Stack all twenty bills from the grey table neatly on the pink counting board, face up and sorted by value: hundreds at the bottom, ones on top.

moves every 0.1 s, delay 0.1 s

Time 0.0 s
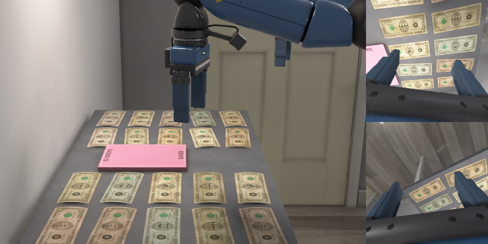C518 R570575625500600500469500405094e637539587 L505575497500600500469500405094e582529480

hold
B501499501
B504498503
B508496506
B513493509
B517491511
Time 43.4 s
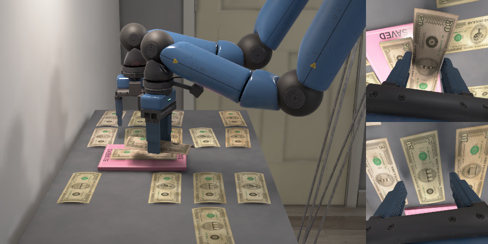C518 R469612599500600500600500507078e547564607 L486609546501600500469500405054e560569516

L478503530500483501500
L486501520501486500500
L493500510501489500500
hold
L499500500
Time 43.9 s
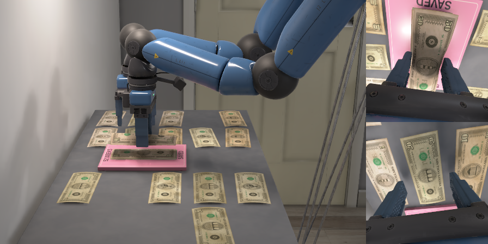C518 R469612599500600500600500507078e547564607 L477611558501600500495500400054e549562524

hold
hold
L500506500500499500500
L500512500
L501513500
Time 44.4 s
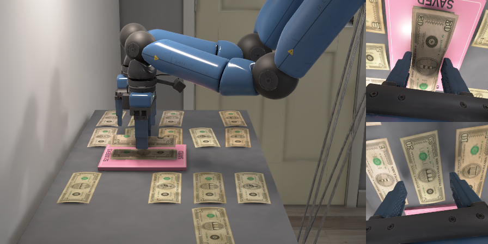C518 R469612599500600500600500507078e547564607 L477613558500600500496500400054e549562524

L500511500500500501524
L500507500
L500503500
hold
hold
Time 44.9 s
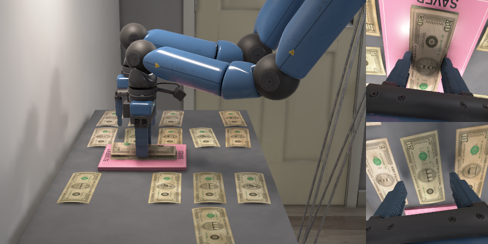C518 R469612599500600500600500507078e547564607 L477617558500600500496500400061e549562524

hold
hold
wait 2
L501497500500504500500
L500494500500509500500
L499489499500513499500
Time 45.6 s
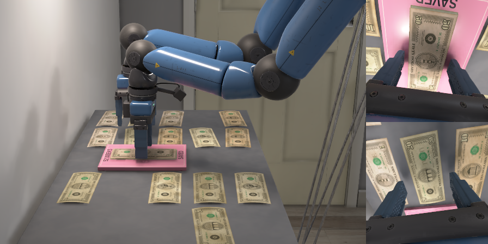C518 R469612599500600500600500507078e547564607 L477616558500600500493500400078e549562524

L498485497500517499500
L496484494500519500500
L492486490500519500500
L488490485500519500500
L485493480500519500500
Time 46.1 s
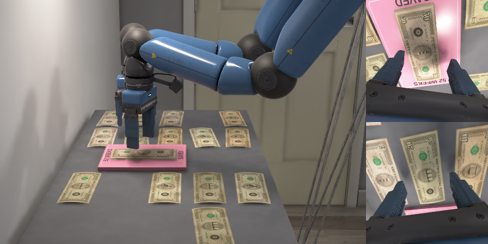C518 R469612599500600500600500507078e547564607 L475609555500600500462500407078e547561523

L482496475500519500500
L478498471500519500500
L476500469500519500500
L475500468500519501500
L476501468500519501500
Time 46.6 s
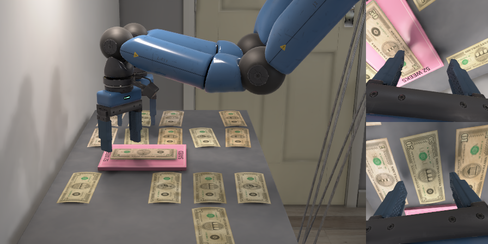C518 R469612599500600500600500507078e547564607 L464607541500600500431501428078e540558519

L476503468499519500500
L477505470499519500500
L479505473500519501500
L482506477500519501500
L485506481500519500500
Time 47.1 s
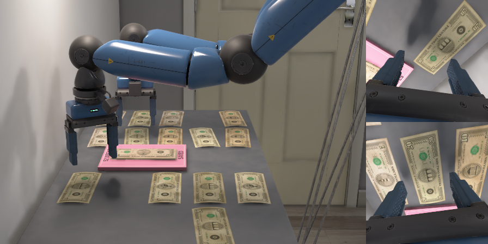C518 R469612599500600500600500507078e547564607 L451610523500600500409500458078e530550512

L489504486500518500500
L493503491500518501500
L497502495499516501500
L499500498499512500500
L500500500500506500500
